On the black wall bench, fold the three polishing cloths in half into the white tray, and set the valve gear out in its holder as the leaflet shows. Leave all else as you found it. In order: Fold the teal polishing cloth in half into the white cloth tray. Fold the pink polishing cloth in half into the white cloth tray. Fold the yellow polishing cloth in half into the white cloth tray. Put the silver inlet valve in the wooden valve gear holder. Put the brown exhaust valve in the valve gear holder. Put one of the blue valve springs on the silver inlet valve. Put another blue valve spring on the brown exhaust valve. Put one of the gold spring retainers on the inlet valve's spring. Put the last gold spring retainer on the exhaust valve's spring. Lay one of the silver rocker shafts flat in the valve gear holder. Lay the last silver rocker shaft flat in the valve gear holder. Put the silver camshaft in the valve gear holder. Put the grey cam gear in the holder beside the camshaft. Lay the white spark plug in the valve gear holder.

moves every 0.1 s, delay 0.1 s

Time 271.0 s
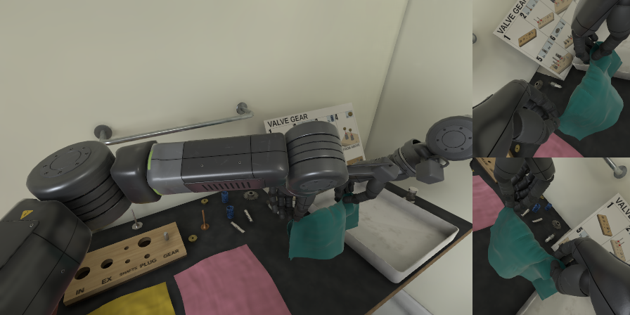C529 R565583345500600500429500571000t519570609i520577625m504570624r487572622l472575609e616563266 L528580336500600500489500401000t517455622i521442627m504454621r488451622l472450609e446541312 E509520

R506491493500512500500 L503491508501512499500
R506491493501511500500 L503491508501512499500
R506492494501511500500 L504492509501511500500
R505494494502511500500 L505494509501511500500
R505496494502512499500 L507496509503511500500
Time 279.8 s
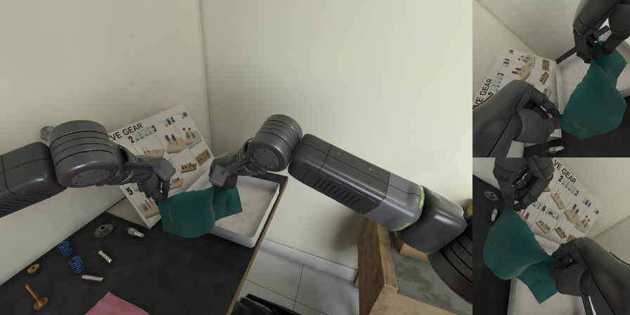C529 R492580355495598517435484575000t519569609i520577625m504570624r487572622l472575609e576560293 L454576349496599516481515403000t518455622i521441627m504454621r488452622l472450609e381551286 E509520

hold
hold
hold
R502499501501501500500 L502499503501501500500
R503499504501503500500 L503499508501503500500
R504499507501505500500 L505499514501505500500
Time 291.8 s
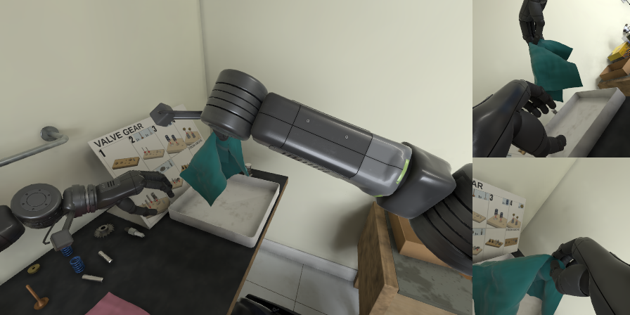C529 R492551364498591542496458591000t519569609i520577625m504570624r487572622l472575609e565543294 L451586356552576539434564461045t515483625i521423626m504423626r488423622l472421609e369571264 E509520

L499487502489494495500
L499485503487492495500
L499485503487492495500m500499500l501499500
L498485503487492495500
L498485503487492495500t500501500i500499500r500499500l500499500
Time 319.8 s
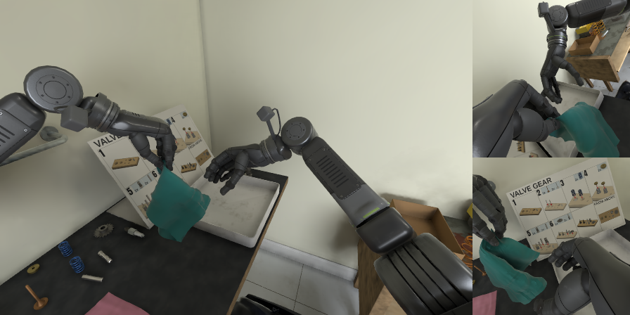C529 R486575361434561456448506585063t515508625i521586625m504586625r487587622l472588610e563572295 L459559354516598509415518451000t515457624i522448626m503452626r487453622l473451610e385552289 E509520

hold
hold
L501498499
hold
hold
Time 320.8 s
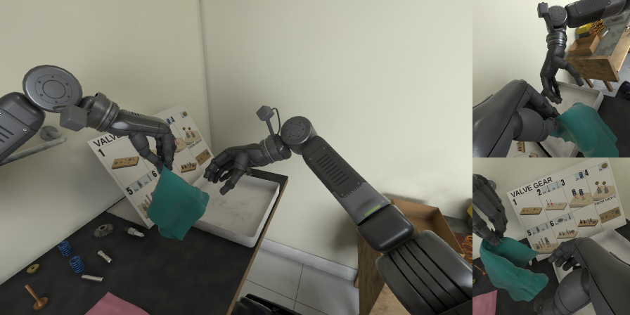C529 R486575360435561455447506585063t515508625i521586625m504586625r487587622l472588610e563571295 L459558353516598508415518451000t515457624i522448626m503452626r487453622l473451610e385552289 E509520

hold
hold
hold
hold
hold
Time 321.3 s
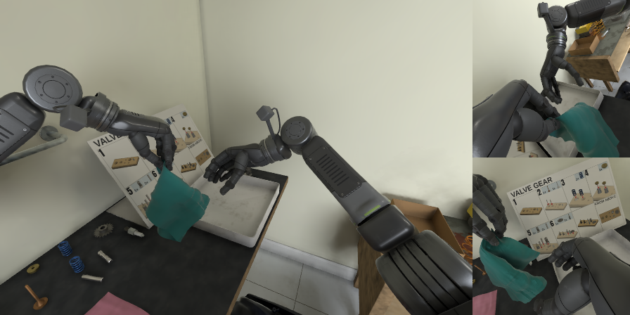C529 R486575360435561455447506585063t515508625i521586625m504586625r487587622l472588610e563571295 L459558353516598508415518451000t515457624i522448626m503452626r487453622l473451610e385552289 E509520

hold
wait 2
R498501497
R495504495
R491508492
R489511491
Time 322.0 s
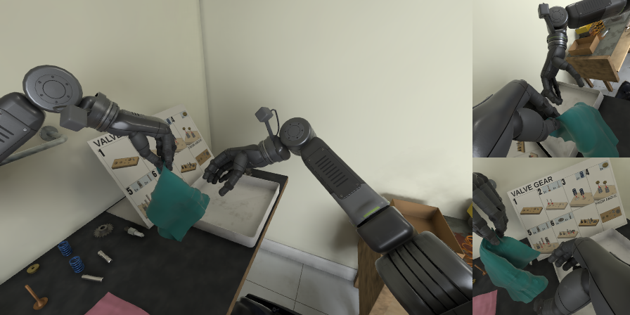C529 R485576360435561455447506585063t515508625i521586625m504586625r487587622l472588610e563571295 L459558353516598508415518451000t515457624i522448626m503452626r487453622l473451610e385552289 E509520

R487513490
R486512489
R486511489500500501500
R487511490
R490510491
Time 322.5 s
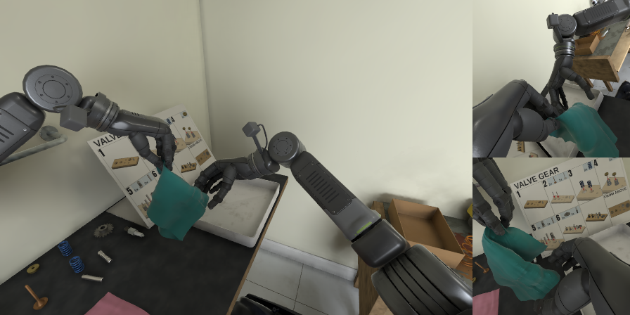C529 R478582356435561455447506585063t515508625i521586625m504586625r487587622l472588610e562577294 L459558353516598508415518451000t515457624i522448626m503452626r487453622l473451610e385552289 E509520

R492507493
hold
R499500498
hold
hold
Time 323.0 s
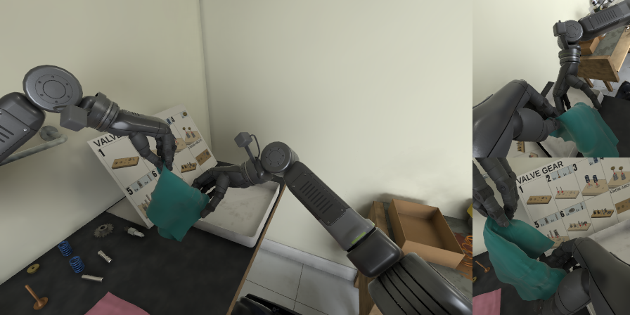C529 R475586353434561455447505585063t515508625i521586625m504586625r487587622l472588610e562580293 L459558353516598508415518451000t515457624i522448626m503452626r487453622l473451610e385552289 E509520

Rt500501500i500498500m500498500r500498500
Rt500504500i500495500m500495500r500495500l500498500
Ri500495500l500498500
Rt500504500i500495500m500495500r500495500l500499499
Rt500504500i500495500m500495500r500495500l500502499
Rt500504500i500495500m500495500r500495500
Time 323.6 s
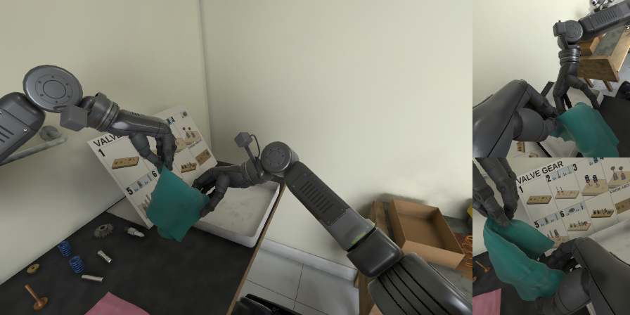C529 R475586353434561455447505585054t515512625i521581625m504581625r487581622l473583611e562580293 L459558353516598508415518451000t515457624i522448626m503452626r487453622l473451610e385552289 E509520

Rt500504500i500495500m500495500r500495500l499508498
Rt500504500i500495500m500495500r500495500
Rt500504500i500495500m500495500r500495500
Rt500504500i500495500m500495500r500495500
Rt500504500i500495500m500495500r500495500
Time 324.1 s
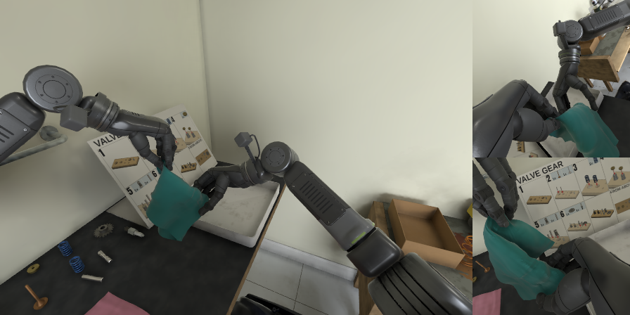C529 R475586353434561455447505585040t515517625i521573625m504573625r487573622l472590609e562580293 L459558353516598508415518451000t515457624i522448626m503452626r487453622l473451610e385552289 E509520

Rt500505500i500495500m500495500r500495500
Rt500505500i500495500m500495500r500495500
Rt500505500i500495500m500495500r500495500
Rt500505500i500495500m500495500r500494500
Rt500505500i500495500m500495500r500494500
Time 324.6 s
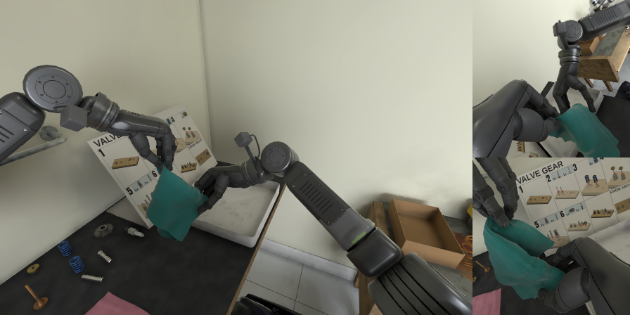C529 R475586353434561455447505585026t515524625i521565625m504565625r487566622l472591609e562580293 L459558353516598508415518451000t515457624i522448626m503452626r487453622l473451610e385552289 E509520

Rt500505500i500495500m500495500r500494500
Rt500505500i500495500m500495500r500494500
Rt500505500i500495500m500495500r500494500
Rt500505500i500494500m500495500r500494500
Rt499505500i500494500m500495500r500494500
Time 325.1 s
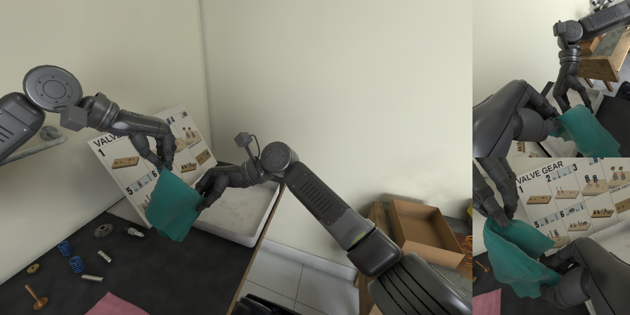C529 R475586353434561455447505585010t516532625i521557626m504557625r487556622l472591609e562580293 L459558353516598508415518451000t515457624i522448626m503452626r487453622l473451610e385552289 E509520

Rt499505500i500494500m500495500r500494500
Rt500505500i500494499m500495500r500494499
Rt500506500i500495499m500495500
Rt500507499m500495499
Rt500510499
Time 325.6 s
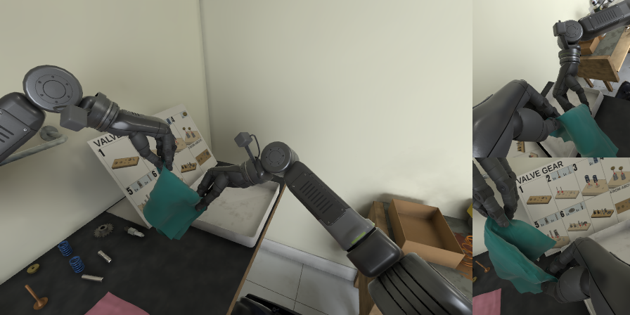C529 R475586353434561455447505585000t515537626i521551626m504550626r487547621l472591609e562580293 L459558353516598508415518451000t515457624i522448626m503452626r487453622l473451610e385552289 E509520

Rt502520493i499490496m501495497l501499500
Rt505536482i497480491m501490494
Rt508549468i496472485m502485491l500497501
Rt508547469l500497501
hold
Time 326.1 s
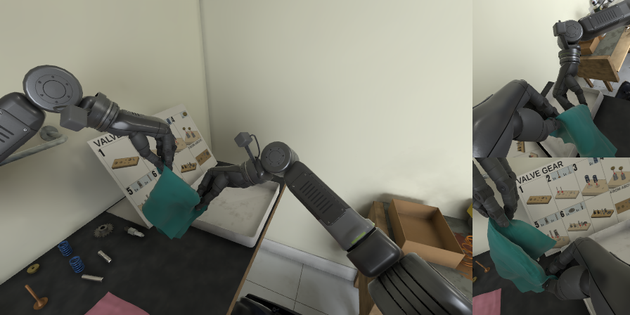C529 R475586353434561455447505585000t514540625i522550626m502549626r487547621l472589609e562580293 L459558353516598508415518451000t515457624i522448626m503452626r487453622l473451610e385552289 E509520

Rt508546470
hold
hold
hold
hold
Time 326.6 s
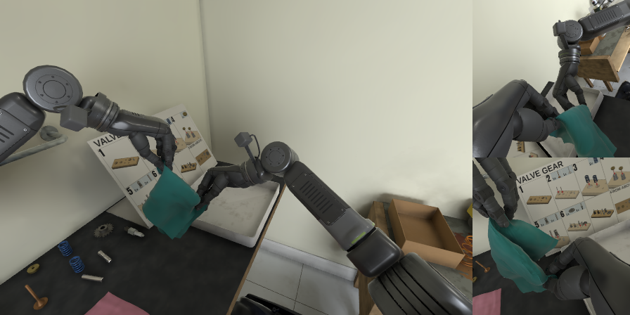C529 R475586353434561455447505585000t514541625i522550626m503550626r487547621l472586610e562580293 L459558353516598508415518451000t515457624i522448626m503452626r487453622l473451610e385552289 E509520

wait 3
R502498498501502499500 L501499500500499500500
R504497498502504498500 L501500501499498500500e499496498
R507496498503507497500 L501502502499496499500e500498500
R509494499504508496500 L501502502498495498500
R509495498505509496500 L501503503498494498500
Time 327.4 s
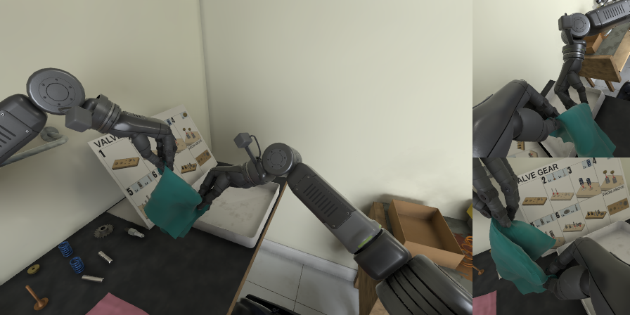C529 R476585354434564462453504588000t514541625i522550626m503550626r487547621l472586610e565580292 L459559354516598508417518448000t515457624i522448626m503452626r487453622l473451610e384552289 E509520

R508493499505509496500 L501502503498494498500
R509494498505509495500 L501503503498494498500
R508494498504509495500 L501503503497494498500
R509494498504509495500 L500503504497494498500
R508495498505509496500 L501503504498494498500
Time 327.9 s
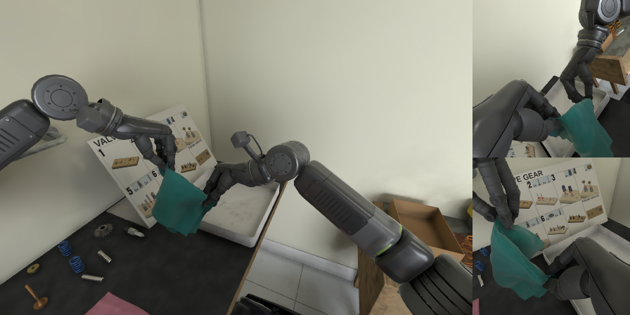C529 R480583354435572477468501595000t514541625i522550626m503549626r487547621l472586610e572579291 L459561356519598505423518438000t515457624i522448626m503452626r487453622l473451610e384553289 E509520

R509494499505509496500 L501503503498494498500
R508494498504509495500 L501503503498494499500
R508494499504509495500 L501503503498494498500
R507494499504509495500 L501503504498494498500
R508495500504509495500 L501503505498493498500
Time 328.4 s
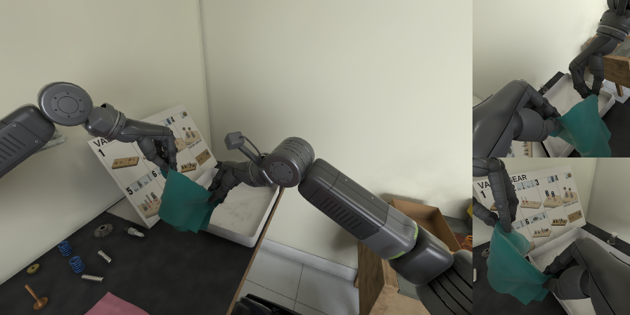C529 R484581354438578493482495598000t514541625i522550626m503549626r487547621l472586610e577577291 L460563359522597503431518430000t516457624i522448626m503452626r487453622l473451610e384553289 E509520

R508494500504509495500e503489501 L501503506498493498500
R507494501504509495500 L501504506498494498500
R506494502503509494500 L501504507499494498500
R505495503502509494500 L502504508499494498500
R505495504502509494500 L502504508499494497500
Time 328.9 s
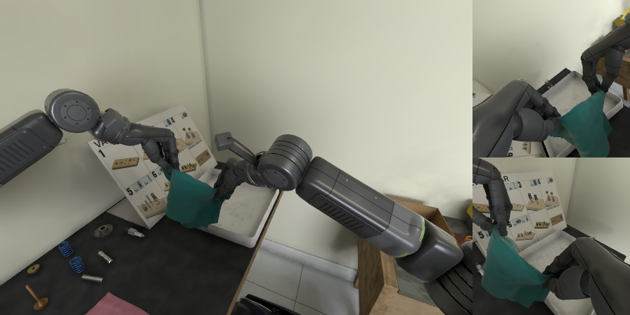C529 R487579356446584506497491600000t514541625i522550626m503549626r487547621l472586610e578572291 L460566363525597503439518423000t516457624i522448626m503452626r487453622l473451610e384554290 E509520

R505494504502509494500 L502504509499494497500
R505493504502510494500 L502505509500493497500
R504494505502510494500 L502505510500493498500
R504494505502509494500 L503505509499493498500
R505495505502509494500 L502504510499494497500
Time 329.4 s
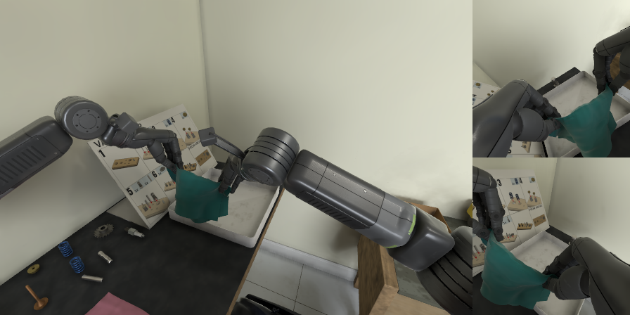C529 R490577359456588517512487598000t514541625i522550626m503549626r487547621l472586610e575567293 L461569368529596504449519416000t516457624i522448626m503452626r487453622l473451610e385556290 E509520

R505494505502509494500 L503504510500494497500
R505494505502510494500 L502505510500494497500
R504494505502510494500 L503505509500493498500
R504494505502509494500 L502504509499493498500e503499503
R504495505501509494500 L503504509499494497500e503499503
